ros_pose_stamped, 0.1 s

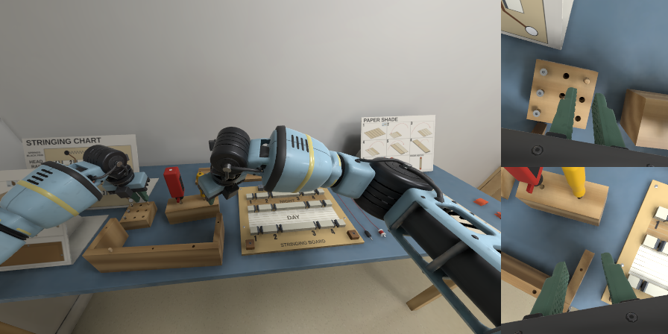R 518 49 198, 35 24 -91, 57 -82 1, 40. L 637 346 101, 26 1 -97, 4 -100 0, 20. Base. Camera 159 -9 546, 82 -8 -57, -10 -99 0
right_pose: {position: {x: 0.5182, y: 0.0489, z: 0.1978}, orientation: {x: -0.931, y: -0.294, z: -0.208, w: 0.063}}
right_gripper: {position: 0.0400}
left_pose: {position: {x: 0.6373, y: 0.3464, z: 0.1008}, orientation: {x: -0.991, y: -0.020, z: -0.130, w: 0.003}}
left_gripper: {position: 0.0200}
base: {forward: 0.0000, left: 0.0000, turn_left: 0.000}

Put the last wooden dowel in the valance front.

right_pose: {position: {x: 0.5180, y: 0.0489, z: 0.1973}, orientation: {x: -0.931, y: -0.294, z: -0.208, w: 0.063}}
left_pose: {position: {x: 0.6520, y: 0.3468, z: 0.0847}, orientation: {x: -0.989, y: -0.020, z: -0.146, w: 0.006}}
base: {forward: -0.0001, left: 0.0001, turn_left: 0.000}
